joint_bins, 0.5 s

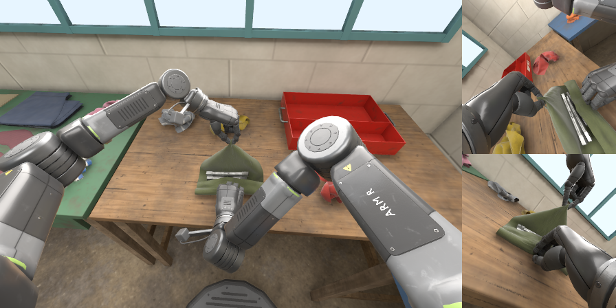R joints 86 -8 -135 109 -164 105 -39, 404 47 820, 54 0 -84, 84 0 54, 2, tips 15 38 124, 21 55 126, 4 56 125, -13 57 121, -27 59 109. L joints 75 32 -68 83 105 -64 -44, 511 40 965, 1 -18 -98, -6 98 -18, 0, tips 13 -42 123, 16 -57 124, 7 -45 63, -10 -43 56, -22 -41 51. Torso joints 290. Base. Head 4 46. Camera 94 7 1378, 66 5 -75, 7 -100 0

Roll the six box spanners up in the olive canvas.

129 128 128 129 128 128 128 7 128 128 128 129 128 128 128 128 128 128 128 128 128 128 128 138 134 118 148 122 127 149 0 128 128 128 128 128 128 128 128 128 128 128 128 128 128 128 127 128 128 128 128 128
